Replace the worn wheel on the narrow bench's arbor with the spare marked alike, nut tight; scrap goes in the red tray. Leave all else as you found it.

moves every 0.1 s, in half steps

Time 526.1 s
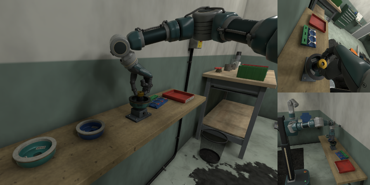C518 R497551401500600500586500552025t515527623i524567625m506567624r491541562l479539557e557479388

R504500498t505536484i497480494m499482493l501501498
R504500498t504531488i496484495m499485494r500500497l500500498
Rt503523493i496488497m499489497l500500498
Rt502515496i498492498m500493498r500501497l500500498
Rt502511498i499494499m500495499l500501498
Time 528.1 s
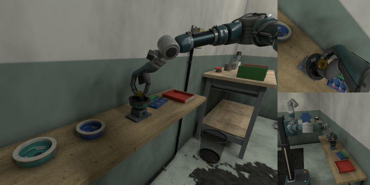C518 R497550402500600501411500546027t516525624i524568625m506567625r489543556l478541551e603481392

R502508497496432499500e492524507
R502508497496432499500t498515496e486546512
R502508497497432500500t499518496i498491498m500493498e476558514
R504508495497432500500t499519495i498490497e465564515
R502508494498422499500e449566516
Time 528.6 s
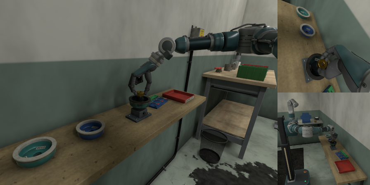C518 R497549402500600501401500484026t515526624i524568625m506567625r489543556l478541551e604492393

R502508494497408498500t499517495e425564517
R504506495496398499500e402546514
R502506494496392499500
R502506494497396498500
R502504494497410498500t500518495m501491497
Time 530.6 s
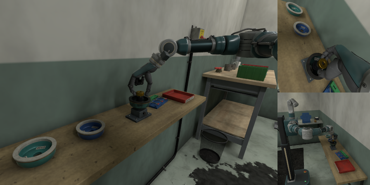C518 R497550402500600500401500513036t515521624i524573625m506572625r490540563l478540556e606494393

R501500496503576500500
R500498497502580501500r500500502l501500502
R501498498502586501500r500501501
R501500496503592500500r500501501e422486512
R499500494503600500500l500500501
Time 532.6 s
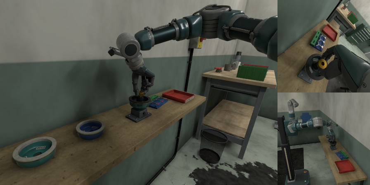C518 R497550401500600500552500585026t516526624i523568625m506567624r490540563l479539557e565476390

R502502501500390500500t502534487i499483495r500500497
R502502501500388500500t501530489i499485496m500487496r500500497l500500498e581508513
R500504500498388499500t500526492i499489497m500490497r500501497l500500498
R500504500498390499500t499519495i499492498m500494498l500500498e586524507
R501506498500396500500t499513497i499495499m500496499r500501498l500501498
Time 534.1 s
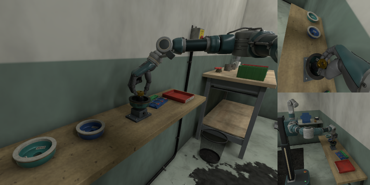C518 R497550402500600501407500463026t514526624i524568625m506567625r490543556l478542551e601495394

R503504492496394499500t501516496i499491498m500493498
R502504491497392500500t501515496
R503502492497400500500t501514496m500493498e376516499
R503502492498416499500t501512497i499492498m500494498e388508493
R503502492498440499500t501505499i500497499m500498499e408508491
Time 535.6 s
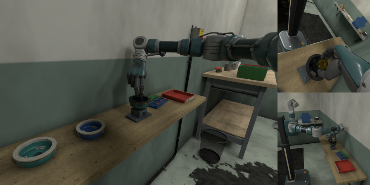C518 R497550402500600500483500401036t514521624i524572625m506572625r490541560l478540554e575499395

R502502497502552501500r500498504l501498503
R502502497503574500500r500499503l501499503e542504505
R502502497503592500500r500499503
R501502496502602501500i500501500r500500502l500500502
R502502497502600501500r500500502e556488494
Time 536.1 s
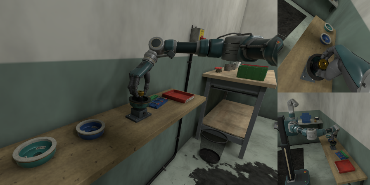C518 R497550402501600500418500443037t515521624i524573625m506572625r490540565l479539558e594498395

R501500498503594500500l500500501e542470492
R500498497504586501500l500500501
R500498497502580501500
R501500496502576501500
R501502496502574501500e483478502
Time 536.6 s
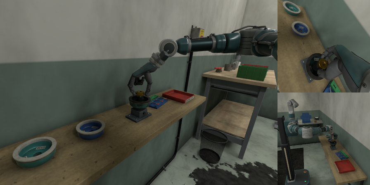C518 R497550402500600500401500515037t515521624i524573625m506572625r490540566l478539559e606492393

R501500496502574501500
R500498497503576500500
R501500498503582500500e444486509
R500498497502588501500
R499498494502596501500e409484509
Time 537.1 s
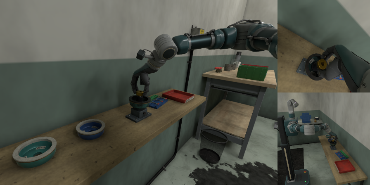C518 R497550402500600500439500580037t515521624i524573625m506572625r490540566l478539559e599487394

R499500494502604501500
R499500494503610500500e379490501
R502500494501612498500
R501498493501612498500e383508489
R501500493500610500500e388498480
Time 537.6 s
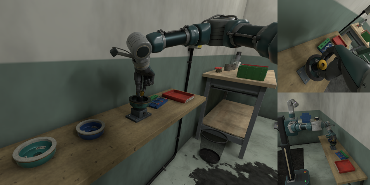C518 R497550402499600500537500593037t514520624i524573625m506572625r490540566l478539559e573484393

R501500493500602500500e399484473
R501500493500588500500e410476469
R501500493500566500500t501505500i500496500m500496500e431484474
R501498496500542500500
Rt500505500i500496500m500496500
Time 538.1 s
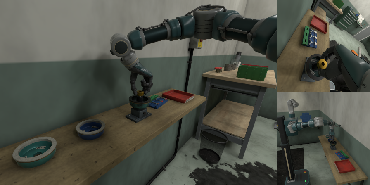C518 R497550401500600500585500553031t515524624i524570625m506569625r490540566l478539559e558478388

R502500497498494499500t501507498i499497499m500497499
R501500496498470499500t502524493i499490498m500490497r500500498l501501498
R502502497500446500500t504535486i498484495m500485493r500500497
R502500497500422500500t503532488i498485496m500485494r500500497l501501497e526492506
R503500500500404500500t503533487i498484495m499484494r500500497
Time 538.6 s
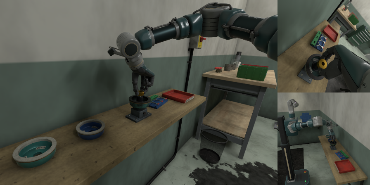C518 R497550401500600500550500586026t516527624i524568625m506568624r490540563l479540556e563476389

R502502501500394500500t503534486i498483495m499483494r500500497l500500498e561496513
R502502501498390499500i498484495m500484494r500500497l500500498
R502504501498390499500t502530489i498487496m500488495r500500497l500500498
R500504500498390499500t501523493i498491498m500491497r500501497l500501498e587522510
R500504500500394500500t500518495i499494499m500494498l500501498
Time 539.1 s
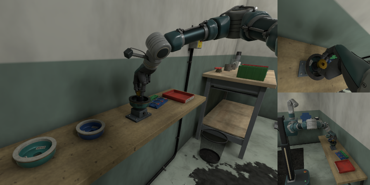C518 R497550401501600500452501588026t516526624i523567625m505567625r490541558l479540553e588476392

R500506500499400502500t499514497i499496499m501496499r500501498l500501498e563526501
R501508498497408500500t499511497i500497499m501497499r500501498l500501498
R501508498498418499500t499509498i500498500m500498500
R501508498498428499500t499514497i499496499m500495499r499502499
R502506497497432500500t500522494i499491498m500492497
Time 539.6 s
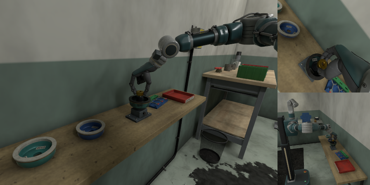C518 R497549402501600500404501528027t516525624i524568625m506568625r490543556l478542551e603481392

R502506497497432500500t500526492i498489497m500489496e488542511
R500506497497432500500t500525492e478562515
R500506497497430500500t500524492e468564515
R501506496497422500500t500523493m500490497e452568516
R499506494497410500500e425566517
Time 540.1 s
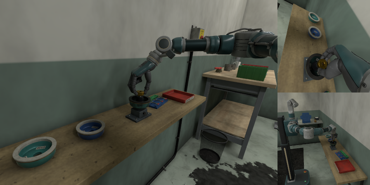C518 R497549402500600501408501461026t516526624i524568625m506567625r490543556l478542551e602494394

R499506494496400499500t499522493i499490498m500491497
R499504494496392499500t499521494i499491498
R501504493496396499500t499520494m500492497e372514503
R501504493496410499500t499518495i499492498
R501502493497430500500t499510498i499495499m500495499
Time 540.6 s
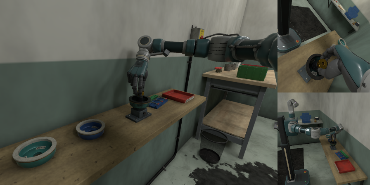C518 R497550402500600500473500404027t515526624i524568625m506568625r490543556l478542551e580500396

R502502491498454499500t500501500i500499500m500499500
R502502491498478499500t500499500i500501500m500501500
R501504493498502499500t500499500i500502500m500502500
R502504494500528500500t500499500i500503500m500503500
R502502494501552498500t500499500i500503500m500503500e519502502
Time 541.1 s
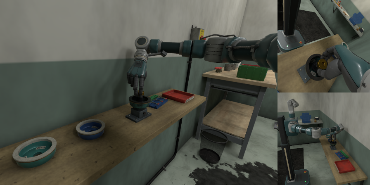C518 R497550402500600500473500404033t515522625i524571625m506570625r490543556l478542551e577501395

R502502497501576498500t500499500
R500500497502596501500t500499499
R502500497502604501500e568500498
R502500497502602501500t500499500r500498503l500499503
R500500497503596500500i500501500m500501500r501497504
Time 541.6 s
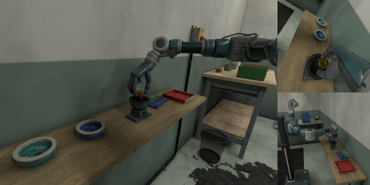C518 R497550402501600500408500461036t515521624i524572625m506572625r490542558l478541552e599498395

R500502497503588500500r500498506l501498506e522472495
R500500497502580501500
R501498496502578501500l500500503
R502502497502578501500r500500502l500500502e480480502
R501500496503578500500r500500502
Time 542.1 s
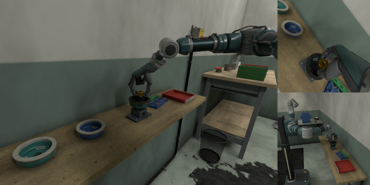C518 R497550402500600500406500533037t515520624i524573625m506573625r490540564l478539558e606492393

R501498496503580500500r500500502
R500500497502586501500r500500502l501500501
R500500497502592501500e424488512
R501500496503600500500
R499498494503606500500e384486505
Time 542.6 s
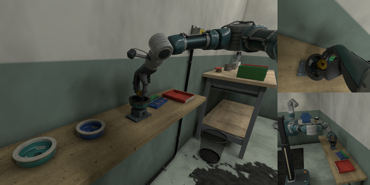C518 R497550402499600500464500593037t515520624i524573625m506573625r490540566l479539559e593488395

R499500494503610500500
R501500493501612498500
R502500491500610500500e384498485
R501500493500608500500e389470473
R501498493500598497500e396462466
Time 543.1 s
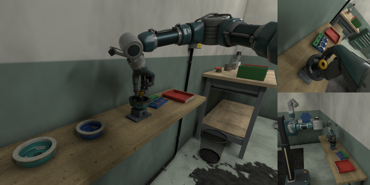C518 R497550402499600500560500580037t515520624i524573625m506573625r490540566l479539559e567483392

R501498493501582498500t500502500i499498500m500498500e416468467
R501498496500556500500t500505500i499495500m500495500
R501498496500534500500t500505500i500495500
R504502495500516500500t500505500i500496500m500496500
Rt501516496i499493498m500494498r500500499l500500499
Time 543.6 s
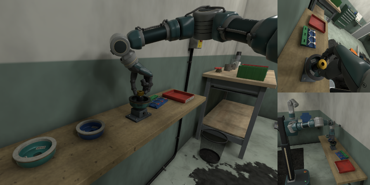C518 R497550401500600500586500551030t515524625i524568626m506568625r490540566l479539559e557478388

R501502496t503533488i498485495m500486494r500500497l500500497
Rt504538483i498483494m499483492
Rt503532488i498486496m499486494r500500497l501500497
R504500495500492500500t502528490i498487496m500487495r500500497
R502500497500480500500t502525491i498488496m501489495l501501498e488502496
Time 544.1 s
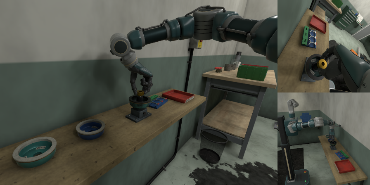C518 R497550401500600500583500555026t516526624i523568625m506568625r490540561l479539555e558478388

R502502497498458499500t501520494i499491498m500492497r500500497l500500498
R502502497498436499500t500515496i499494499m500494498l500500498
R502502497500414500500t500513496m500495498r500501497l500500498e534494509
R503502500500400500500t500512497i499494499l500501498
R503502500498392499500t500516496i499493498m500493498e568500513
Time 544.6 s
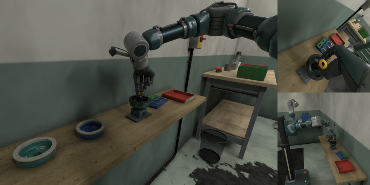C518 R497550401500600500524500597028t516525624i523568625m506568624r490541557l479540552e569474390

R501504498498390499500t501524493i499490497m500490497r500501499l500501499
R501504498498390499500t501528490i499488496m500489496l500501499e587518513
R501504498497390500500t501530490i499486497m500487496r500501499
R501506498497396500500r500501499e573530504
R501506498499404502500t501529490i498487497
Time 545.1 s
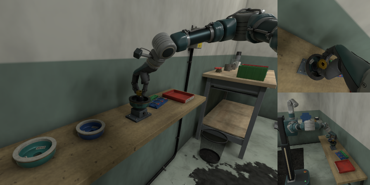C518 R497549401500600500431500572026t516525624i524566625m506567625r490542556l478542551e595478392

R501508498498412499500t501526492i498489497m499489497r499501499e533520500
R501508498498422499500t501521494i499492497m499492497e514514501
R502508497497430500500t500517496i499494498m500494498e498514503
R502508497497434500500t500514497i499496499m500496499e491532508
R501508498497432500500i499495499m500495499e484552513
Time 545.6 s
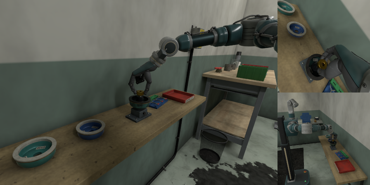C518 R497549402500600501401500511028t516524624i523567625m506567625r489543556l478542551e605483392

R501508496497430500500t500518495i499493498m500494498e472564516
R501508496497428500500t500522494i499491498m500492498e458570518
R501508496497418498500t500523493m500491497e441572517
R501508496497406498500t500525492i499489498m500490497e415560517
R501506496496396499500e393538512
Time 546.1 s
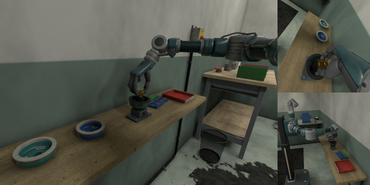C518 R497549402500600501421501439027t516525624i524567625m506567625r489543556l478542551e597498395

R499506494496392499500t500523493i499489497m500490497
R501504493496400499500t499521494i498490497m500491497
R501504493497416500500t499517495i498492498m500493498e387508495
R501504493498440499500t500508498i499497499m500497499
R501504493500464497500t501500500i501500500m500501500
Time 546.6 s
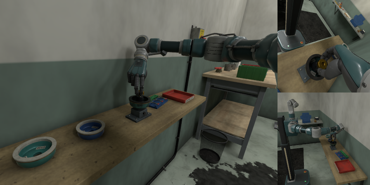C518 R497549402499600500484500401028t517524624i524568625m506568625r489543556l478542551e576500395

R501504493500490497500t500499500i501501500
R502504494500512500500t499499500i500502500m500502500
R502502494500538500500t499499500i500503500m500503500
R502502494500562500500t500498500i500503500m500503500
R501502496503584500500e549502503
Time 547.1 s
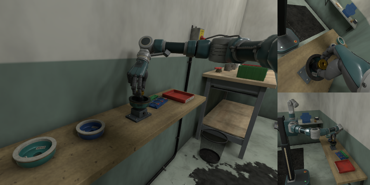C518 R497550402500600500454500411035t516521624i524571625m506571625r489543556l478542551e582501396

R501502498503600500500i500501500
R501500498502604501500i500502500r500500501l500500501e564492497
R502500497502602501500t499500500m500501500r500499504l500499504e552480493
R500500497502594501500i499501500l500499503
R500500497502584501500r500498506l501498505
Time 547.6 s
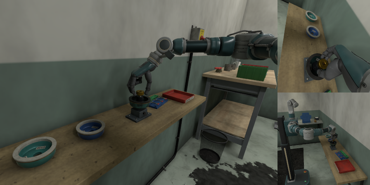C518 R497550402500600500402500482037t516520624i524573625m506573625r490542560l478541554e603496394

R500500497502578501500r500500504l500500503e501480498
R501500496503578500500r500501503l500500503
R502498497503578500500t499500500r500500502l501500502e476482504
R501500496502578501500r500500502l501500501
R500500497502582501500l501500501e447486509
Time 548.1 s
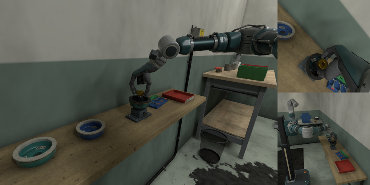C518 R497550402500600500415500552038t515520624i524573625m506573625r490541565l478540558e605491393

R500500497502588501500r500499501
R500498497503594500500l500499501
R501498496503602500500r500499501e394488508
R501498493503608500500
R501498493503612500500e376494496
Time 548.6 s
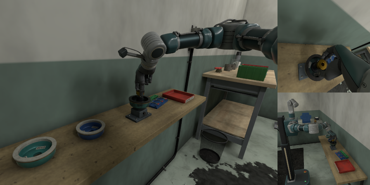C518 R497549402499600500491500600038t515520624i524573625m506573625r490540566l478539559e586487395

R501502493500612500500
R501500493500610500500l501500500e387494482
R501500493500604497500e391466470
R501498493501592498500e405458465
R499498494500572500500t500505500i500496500m500496500e427474470
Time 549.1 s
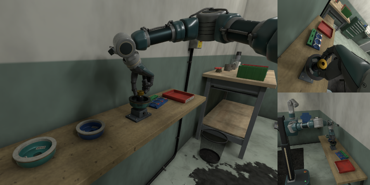C518 R497550401500600500576500565037t515521624i524573625m506573625r490540566l479539559e561479390

R501498496500546500500
R502500497500522500500t500505500i500495500m500496500
R502500497500500500500t500504499i500498500m500499500
R501502496500476500500t503524492i499490497m499490496r500500498l500500498
R501502496498450499500t505539483i498482494m499483492r500500497e504498501
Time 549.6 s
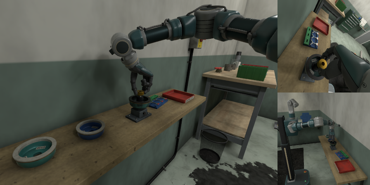C518 R497550401500600500577500564026t516527624i524568625m506568624r490540565l479539558e558477388

R502500497498428499500t504539483i498481494m499482493r500500497l501500497
R503500500500414500500i497481494m500482493r500500497
R503500500500408500500t503534486i497482495m500483494r500500497l501501498e554496512
R503502500498406499500t502531488i498485496m501486495r500500497l500500498
R502502501498404499500t501525492i499489497m501490497r500500497l500500498e567508512
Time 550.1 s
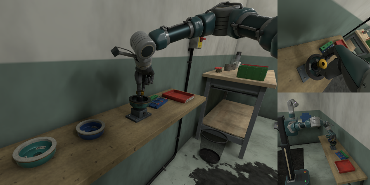C518 R497549401501600500505500600026t516526624i524567625m506567624r490540560l479539555e574474391

R500502500500404500500t500518495i499492498m501493498r500501497l500500498
R500504500499404502500t499513497i499495499m500496499r500501497l500501498
R500506500497404500500t499509498i499497499m500498499l500501498e570526505
R500506500498406499500t498508498i500499499m500499499r500501498
R501506498498412499500t499511497i500497499m500498499l500501499
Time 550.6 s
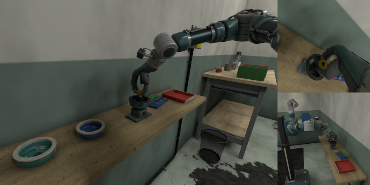C518 R497549401501600500425501566028t515525624i524568625m506568624r490541557l478541552e597478392

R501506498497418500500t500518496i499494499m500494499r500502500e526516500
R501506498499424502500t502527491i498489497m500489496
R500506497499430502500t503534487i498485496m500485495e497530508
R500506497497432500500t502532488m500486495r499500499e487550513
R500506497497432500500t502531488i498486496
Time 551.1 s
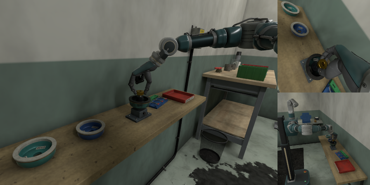C518 R497549402500600501400500504026t515526624i524567625m507567624r490543556l478541551e605485392

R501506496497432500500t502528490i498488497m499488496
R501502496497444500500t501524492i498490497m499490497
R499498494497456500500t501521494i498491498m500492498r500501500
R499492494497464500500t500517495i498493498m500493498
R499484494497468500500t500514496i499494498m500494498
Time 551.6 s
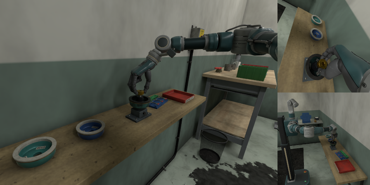C518 R497548402500600500408500460027t515526624i524568625m506568625r490543556l478541551e601491394

R499480494500474500500t500512497i499495499m500495498
R499482494500482500500t500513497i499494499m500494498
Rt501519495i498491498m500490497
R501496496t502522493i498489497m500489496
Rt503521494
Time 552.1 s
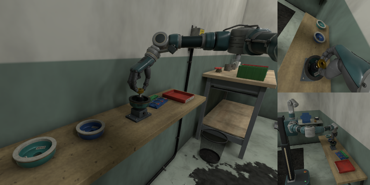C518 R497545402500600500413500450026t514527624i524569625m506568625r490543556l478541551e598491394

Rt503520494m500490496
R501498496t502519495i499490498m500491497
R501486493
R501470486t502518495
R501472457t502517495i498491497m500492497
